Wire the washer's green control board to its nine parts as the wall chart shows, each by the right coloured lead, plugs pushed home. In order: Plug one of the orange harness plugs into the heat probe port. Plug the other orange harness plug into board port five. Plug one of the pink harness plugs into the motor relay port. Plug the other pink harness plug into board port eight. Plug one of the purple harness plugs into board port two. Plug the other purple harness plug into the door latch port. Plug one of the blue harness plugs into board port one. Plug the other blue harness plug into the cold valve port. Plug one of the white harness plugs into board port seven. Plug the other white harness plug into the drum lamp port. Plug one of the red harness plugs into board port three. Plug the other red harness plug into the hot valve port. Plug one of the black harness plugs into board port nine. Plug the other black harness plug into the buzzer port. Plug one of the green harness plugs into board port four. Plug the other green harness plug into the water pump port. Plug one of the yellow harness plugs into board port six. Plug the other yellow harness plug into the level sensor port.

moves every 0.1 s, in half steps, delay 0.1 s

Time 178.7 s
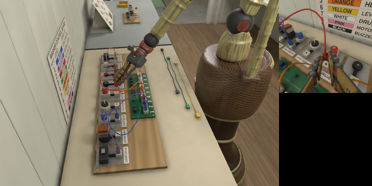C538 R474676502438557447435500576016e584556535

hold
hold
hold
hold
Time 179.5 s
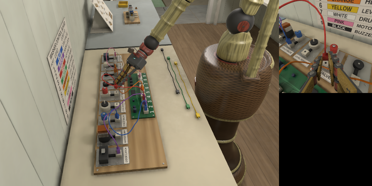C538 R474678502437557447436500577016e583557535

R500508500
R500508500
R502506500498500498500
R504506502
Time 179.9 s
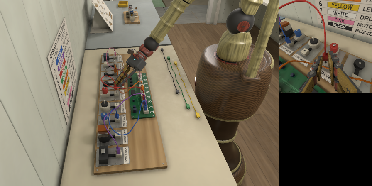C538 R473680502437557447436500577016e582558535

R502508502500500500500
R502510502
R504508500
R504508500
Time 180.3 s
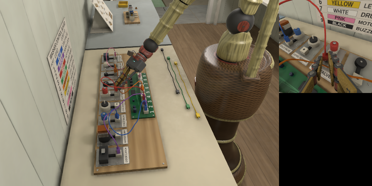C538 R474682502438557447436501577016e580560535

R504510500
R504512500
R506514500
R506516500
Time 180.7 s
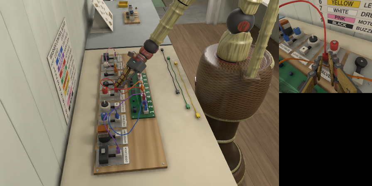C538 R474683502437557447436501577016e579560535

R506520500
R506522500
R506516500
hold
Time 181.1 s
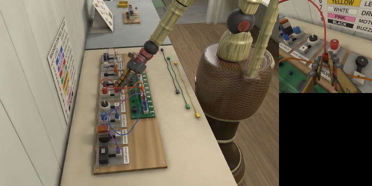C538 R474685502437556447436501577016e578561535

R506512500
R504506500
R504502500
R504500500
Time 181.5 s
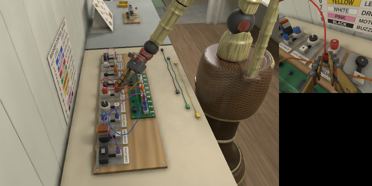C538 R474685502437556447436501577016e578561535

hold
hold
R504496502500500500500
hold
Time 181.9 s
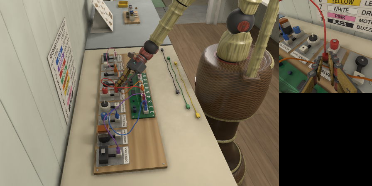C538 R474685502437557447436501577016e579561535

hold
hold
R504496502500500500511
hold
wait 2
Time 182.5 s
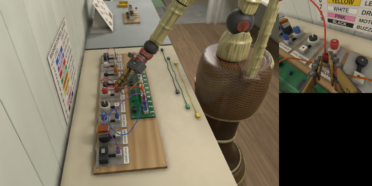C538 R474685502437557447436501577016e579560535

hold
hold
R500496500
hold
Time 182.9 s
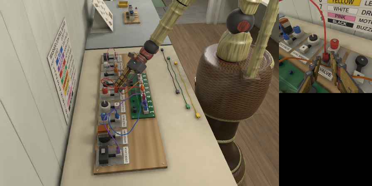C538 R474685502437557447436501577027e579560535

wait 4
R504496502
hold
hold
hold
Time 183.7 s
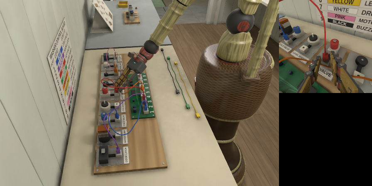C538 R474684502437557447436501577027e579560535

R510488506
R518476512500498500500
R527446521500494500500
R533420523500488502500
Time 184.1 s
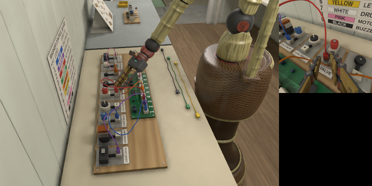C538 R476681504438557447435501576027e581558536

R539396521500480504500
R546386517500472502500
R550382511502464500500
R554386507506460498500
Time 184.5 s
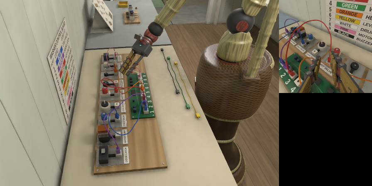C538 R484663508443556440426499568027e589544539

R562396502514456492500
R570404496522452487500
R576420492535454481500
R578436490545460479500
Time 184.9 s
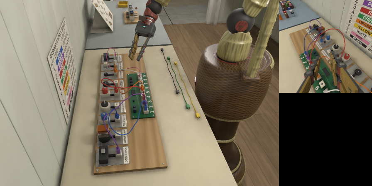C538 R497641508466565432410497543027e598528538

R574456490551470479500
R568472490550478481500
R554482491544486485500
R540488495538492489500
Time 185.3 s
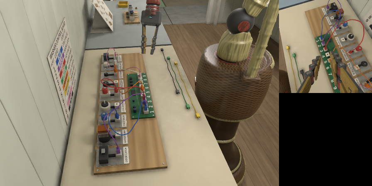C538 R514631505491590457402500520027e609517533

R528494497528496493500
R520496499518500496500
R510496500508500498500
hold
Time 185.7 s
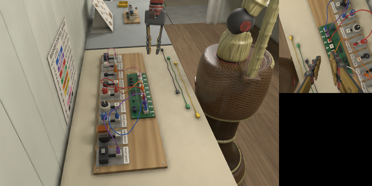C538 R519631505495597475402500519027e613514531

hold
B500499500
B499491500
B498478501
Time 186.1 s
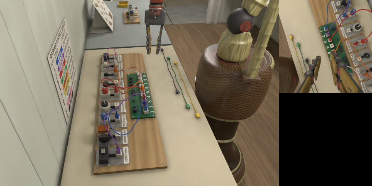C538 R519631505496597475402500518027e613514531

B497469501
B497469501
B498479501
hold
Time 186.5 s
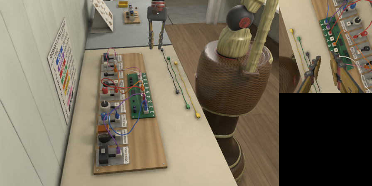C538 R522630516496597474402500518027e616514542

hold
R500500486
hold
hold
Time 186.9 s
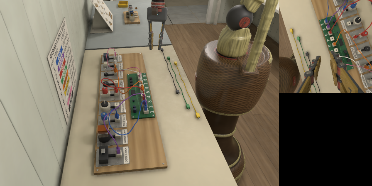C538 R522631516496597475402501518027e616514544

hold
hold
hold
hold
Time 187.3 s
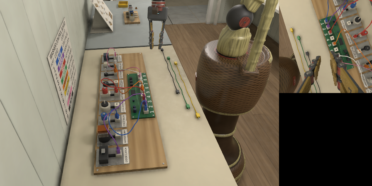C538 R522631517496597475402500518027e617514544

hold
R508500502498488502500
R512506502498476506500
R516516500496458510500
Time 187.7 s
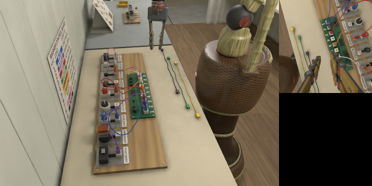C538 R523631517496597474401500515027e616514544

R522522499494442514500
R526526499491430518500
R528528499491426522500
R530530499491424524500
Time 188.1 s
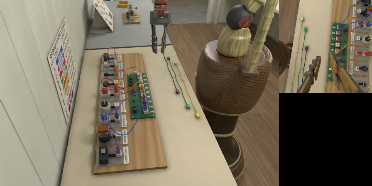C538 R526636516498595469404490475027e617515544

R530532499491422524500
R528532497489422526500
R528532497489424528500
R528532499489426530500
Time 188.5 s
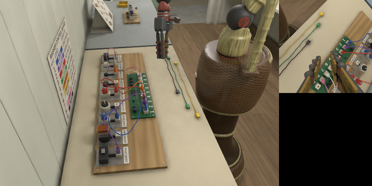C538 R533644515502592461441469425027e616519545

R530532499489426532500
R530534497489426534500
R528532497489426536500
R530534499489428536500
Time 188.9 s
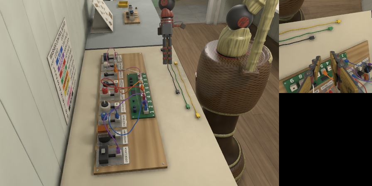C538 R539652514503589455497455411027e617523545

R530536499489428538500
R530538499491430540500
R528538499491430540500
R528540499491430542500
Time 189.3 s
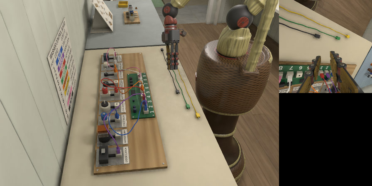C538 R544660514504586450554456428027e618529546

R528542497489430542500e488520502
R528544497491432544500e478514503
R528548499491434542500
R526550499493440540500
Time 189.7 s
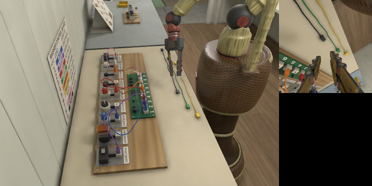C538 R550670513505584445592475469027e615533546

R522548499495448536500
R518548501495460528500
R512546500497472520500
R506534502498486512500
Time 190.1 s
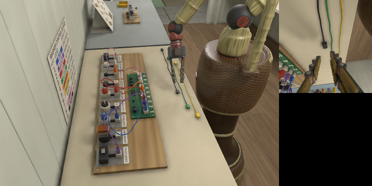C538 R554682512505582443600496504027e614541546

R504522502500496504500
R502510502
hold
hold
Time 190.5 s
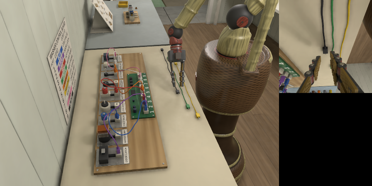C538 R554686512505582443600499508027e609544547

hold
R500500502500498496500
R498506500500498490500
R494514500503496482500
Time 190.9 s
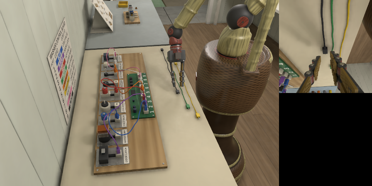C538 R554687512507582443600498509027e608544547

R494522500503496478500
R496524500501498482500
R500520500500498490500
R504512500
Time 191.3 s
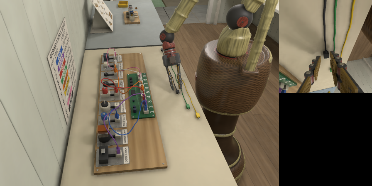C538 R552692512520581444598484511027e596548547

R504506500500500500500
R502502502
hold
hold
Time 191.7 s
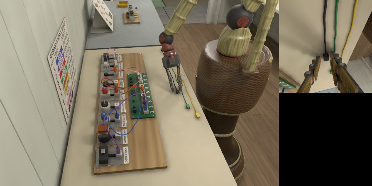C538 R552694512521581445598483512027e594550547

hold
R502498500
R502500500
R502500502
hold
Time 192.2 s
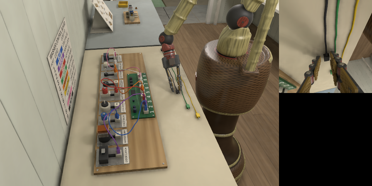C538 R552694512521581445598483512027e594550547

hold
R502498502500500500473
hold
hold
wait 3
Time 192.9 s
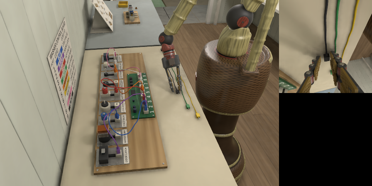C538 R552694512521581445598483512027e594550547

hold
hold
hold
hold
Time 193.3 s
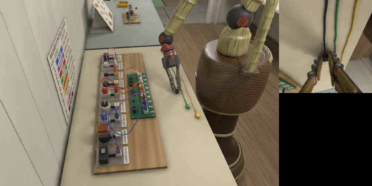C538 R552694512521581445598482512017e593550547

hold
hold
R502484502
R502468504504498500500
R504446514512492498500
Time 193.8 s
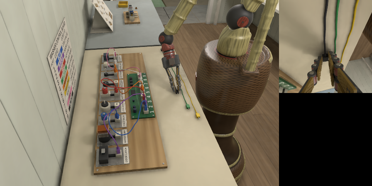C538 R552694512521581445598483512016e594549547

R505432526522484495500
R501434536534478493500
R497446544544474493500
R493460546550474497500
